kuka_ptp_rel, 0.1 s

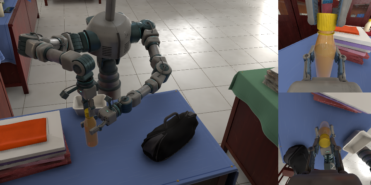R joints 139 49 -120 85 -67 90 -69, 568 -337 192, 1 1 -100, -99 -16 -1, 32. L joints 83 -9 -86 63 -19 3 -93, 573 -350 104, 27 -96 -5, -96 -27 -1, 52. Torso joints 185. Base. Camera 1418 -606 922, -70 42 -59, 49 87 3

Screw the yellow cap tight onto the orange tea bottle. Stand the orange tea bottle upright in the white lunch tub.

R: PTP_REL {A1 1.22, A2 -0.23, A3 -1.96, A4 0.56, A5 0.59, A6 -1.20, A7 11.46}
R: GRIP(22.5)
L: PTP_REL {A1 -0.14, A2 -0.02, A3 0.05, A4 -0.07, A5 -0.06, A6 0.05, A7 -0.06}
L: GRIP(41.7)
